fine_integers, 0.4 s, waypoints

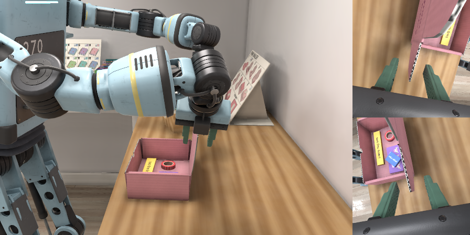R 568 -194 192, -14 53 -84, 99 12 -9, 45. L 526 130 195, -7 -23 -97, -99 -12 10, 45. Base. Camera 652 -952 494, -17 94 -31, 98 18 1
56782,-19422,19240,-17620,-19447,-4170,4529,52642,12954,19488,21921,-19274,1444,4486,0,0,0

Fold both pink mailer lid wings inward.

56772,-19157,18810,-17638,-19420,-4164,4529,52643,12849,18929,21942,-19269,1481,4486,8,10,0
